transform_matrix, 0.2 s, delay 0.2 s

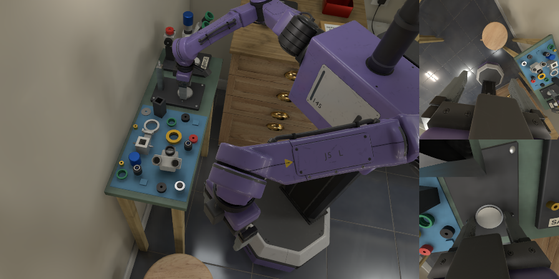R 308 -514 38, 0 0 -100, -68 -73 0, 65. L 576 113 405, 0 0 -100, 0 -100 0, 94. Camera 749 259 1012, -34 -44 -83, -85 53 6
right matrix: 0.733 -0.681 0.000 0.308 -0.681 -0.733 0.000 -0.514 0.000 0.000 -1.000 0.038; gripper: 0.065
left matrix: 1.000 0.000 0.000 0.576 0.000 -1.000 0.001 0.113 0.000 -0.001 -1.000 0.405; gripper: 0.094

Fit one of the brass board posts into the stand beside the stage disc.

right matrix: 0.730 -0.682 0.048 0.359 -0.680 -0.732 -0.049 -0.508 0.069 0.003 -0.998 0.103
left matrix: 1.000 0.001 0.000 0.576 0.001 -1.000 0.000 0.113 0.000 0.000 -1.000 0.405
